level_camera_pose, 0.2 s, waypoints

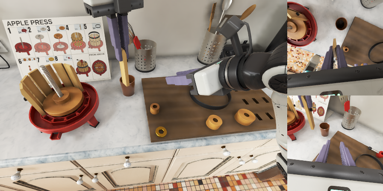R 100 265 329, -43 61 67, 84 0 54, 34. L -65 207 366, 0 100 1, 80 -1 59, 11. Base. Head 1 46. Camera 456, 0 72 69, 100 0 0
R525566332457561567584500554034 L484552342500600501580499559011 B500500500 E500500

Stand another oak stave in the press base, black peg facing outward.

R541570336462561570588500548034 L469554341500600500581500559000 E500499
